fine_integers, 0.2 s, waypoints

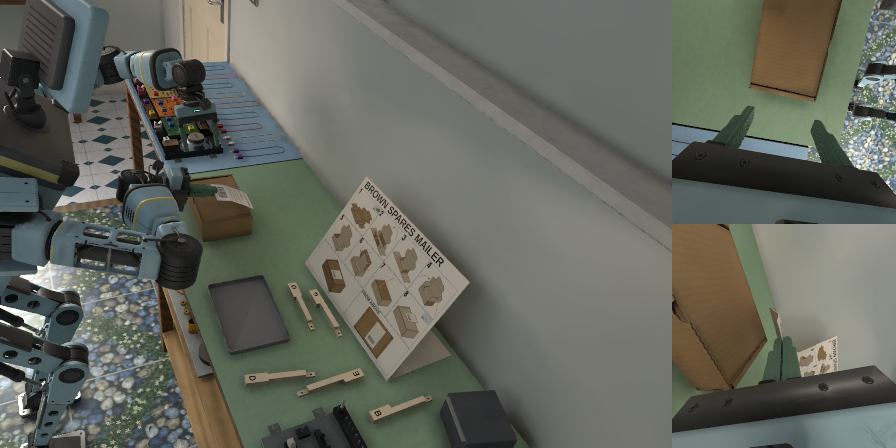R 540 -67 144, 98 -1 -21, 21 -1 98, 0. L 564 146 165, 9 -28 -96, -99 2 -10, 80. Base. Camera 228 -1269 1017, 41 68 -61, 90 -41 14
53980,-6745,14412,13779,13517,11023,19,56358,14615,16462,20720,-21509,4035,7974,0,0,0

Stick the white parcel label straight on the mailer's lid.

52933,-2112,13853,13506,13285,11188,3,56339,14603,16472,20717,-21506,4049,7974,1,-20,-1
